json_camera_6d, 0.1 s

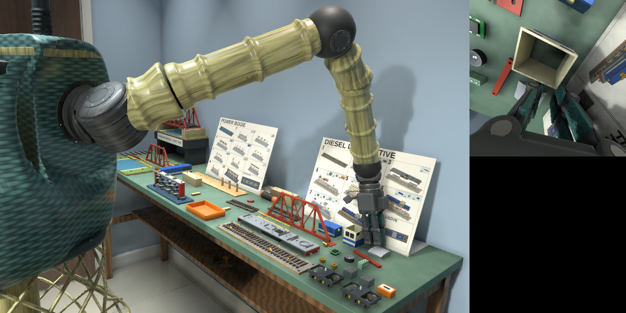R 437 254 1170, 11 99 1, 69 -8 72, 21. Base. Camera 529, 3 -97 -22
{"arm": {"position": [0.437, 0.254, 1.170], "rotation": [-0.713, 0.070, 0.698, 0.693, -0.082, 0.716], "gripper": 0.021}, "base": [0.000, 0.000, 0.000]}

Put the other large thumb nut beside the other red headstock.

{"arm": {"position": [0.436, 0.242, 1.166], "rotation": [-0.713, 0.070, 0.698, 0.693, -0.082, 0.716], "gripper": 0.017}, "base": [0.000, 0.000, 0.000]}
